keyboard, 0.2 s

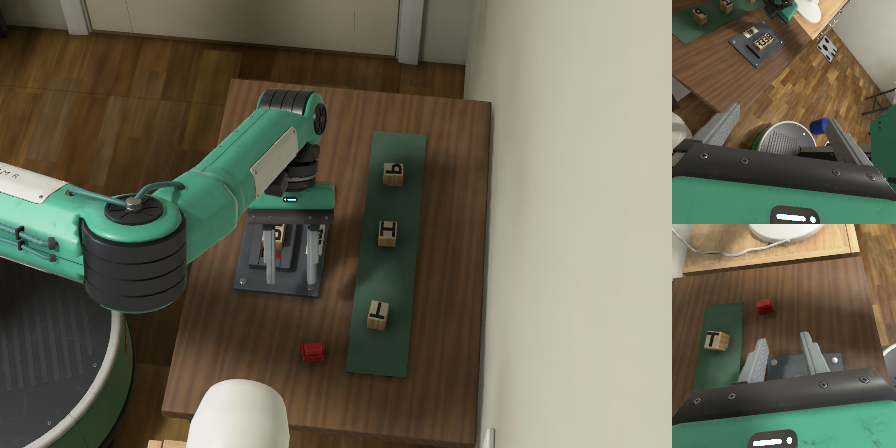R -52 1275 745, 0 74 -67, -100 0 0, 42. L -195 1099 1161, 1 63 -77, -87 -38 -32, 110. Base. Camera 1340, 0 84 54, 100 -1 0

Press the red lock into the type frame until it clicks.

R> d13 f2 s35 i1 q3
